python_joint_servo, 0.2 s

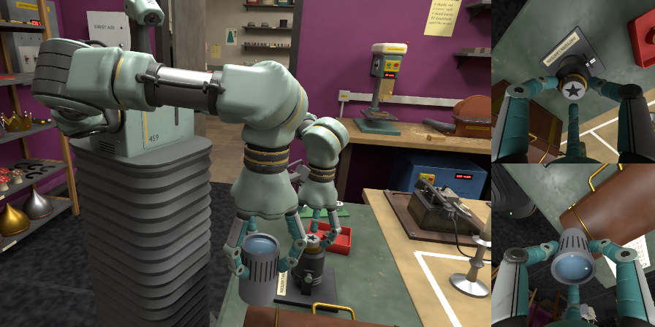R joints 115 33 -120 64 -97 103 -145, 609 -304 268, 0 0 -100, 74 -68 0, 51, tips 0 -33 146, 29 17 146, -29 18 146. L joints 86 1 -81 56 -137 117 118, 598 -18 152, 0 0 -100, -23 97 0, 53, tips 0 34 146, 31 -17 146, -30 -16 146. Torso joints 428. Base. Camera 792 -657 566, -49 80 -35, 85 53 4
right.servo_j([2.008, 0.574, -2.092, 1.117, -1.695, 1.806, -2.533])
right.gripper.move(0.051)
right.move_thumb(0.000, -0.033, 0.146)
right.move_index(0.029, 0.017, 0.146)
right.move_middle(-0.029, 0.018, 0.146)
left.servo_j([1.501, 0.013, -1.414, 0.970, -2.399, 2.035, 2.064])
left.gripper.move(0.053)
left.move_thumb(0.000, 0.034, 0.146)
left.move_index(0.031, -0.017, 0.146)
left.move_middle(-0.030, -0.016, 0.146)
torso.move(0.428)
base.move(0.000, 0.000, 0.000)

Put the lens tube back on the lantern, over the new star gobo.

right.servo_j([1.997, 0.531, -2.066, 1.156, -1.690, 1.789, -2.485])
right.gripper.move(0.036)
right.move_thumb(0.000, -0.010, 0.136)
right.move_index(-0.002, 0.001, 0.131)
right.move_middle(0.003, 0.002, 0.129)
left.servo_j([1.545, 0.074, -1.414, 1.043, -2.379, 2.081, 2.054])
left.gripper.move(0.054)
left.move_thumb(0.000, 0.035, 0.146)
left.move_index(0.031, -0.018, 0.146)
left.move_middle(-0.030, -0.017, 0.146)
